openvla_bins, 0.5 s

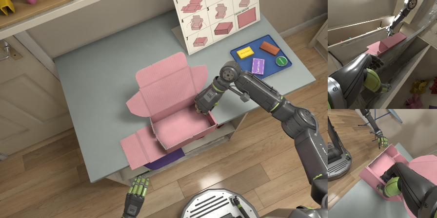R 180 12 1012, 8 38 92, -79 59 -17, 3, tips 16 32 124, 21 51 126, 3 49 123, -12 46 121, -27 49 109. L -87 337 1071, 24 -63 74, -23 70 68, 65, tips 15 -7 124, 21 -86 125, 4 -87 125, -13 -87 122, -27 -89 109. Base. Camera 1867, -9 -38 -92

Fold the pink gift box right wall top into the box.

130 134 132 128 128 128 0 128 128 128 128 128 128 128 128 128 128 128 128 128 128 128 128 128 128 128 128 128 172 128 128 128 128 128 128 128 128 128 128 128 128 128 128 128 128 128 128
